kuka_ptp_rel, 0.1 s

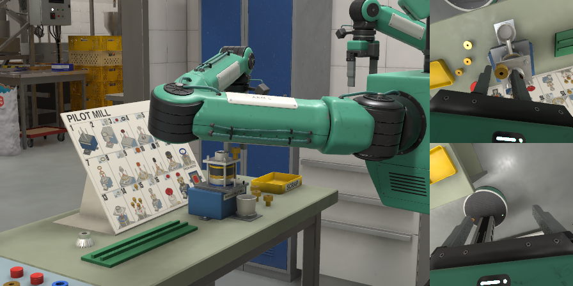R joints 123 60 -85 118 122 -110 65, 417 -284 304, 0 0 -100, 0 -100 0, 110. L joints 98 55 -78 123 104 -102 -125, 460 234 171, 0 0 -100, 25 97 0, 36. Torso joints 577. Camera -549 1366 440, 68 -71 -17, -72 -69 0

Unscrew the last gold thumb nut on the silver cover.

R: PTP_REL {A1 -0.01, A2 0.01, A3 -0.01, A4 0.05, A5 -0.02, A6 0.03, A7 0.02}
L: PTP_REL {A1 -0.52, A2 -0.01, A3 0.60, A4 0.03, A5 -0.08, A6 -0.35, A7 -11.51}
